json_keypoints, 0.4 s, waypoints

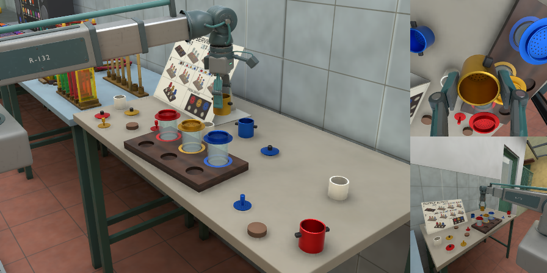R 682 -168 162, 1 -1 -100, -86 -52 0, 51. Base. Camera -68 -1116 585, 54 74 -41, 81 -59 -2
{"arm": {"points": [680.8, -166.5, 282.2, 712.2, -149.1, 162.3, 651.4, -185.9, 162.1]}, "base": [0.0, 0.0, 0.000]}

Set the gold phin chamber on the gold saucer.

{"arm": {"points": [598.2, -137.3, 283.8, 625.7, -123.8, 163.8, 570.9, -151.5, 163.8]}, "base": [0.0, 0.1, 0.000]}
